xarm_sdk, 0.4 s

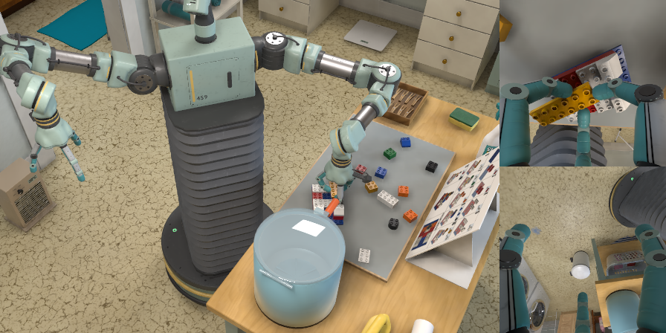R 321 -477 339, 0 0 -100, 0 100 0, 142, tips 0 -82 147, 71 41 147, -71 41 147. L 438 305 74, 0 0 -100, 97 -24 0, 32, tips 0 22 132, 22 -11 133, -22 -11 133. Base. Camera 1474 -262 1426, -66 18 -73, 28 96 -1
right.set_servo_cartesian([321.0, -477.4, 339.3, 179.8, -0.1, 179.9])
right.set_gripper_position(850)
right.move_thumb(0.0, -81.8, 146.7)
right.move_index(70.7, 40.7, 146.7)
right.move_middle(-70.7, 40.7, 146.7)
left.set_servo_cartesian([438.1, 305.2, 73.5, -179.9, 0.1, 75.9])
left.set_gripper_position(190)
left.move_thumb(0.0, 22.5, 131.6)
left.move_index(21.8, -10.8, 132.7)
left.move_middle(-22.3, -11.1, 132.6)
base.move(0.0, 0.0, 0.0)

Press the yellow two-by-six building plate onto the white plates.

right.set_servo_cartesian([321.0, -477.8, 339.1, 179.8, -0.1, 179.9])
left.set_servo_cartesian([441.0, 279.1, 68.9, -180.2, 0.4, 71.6])
left.set_gripper_position(101)
left.move_thumb(0.0, 22.0, 131.9)
left.move_index(11.9, -9.6, 127.7)
left.move_middle(-12.2, -9.9, 128.4)
base.move(0.3, 0.0, 0.0)
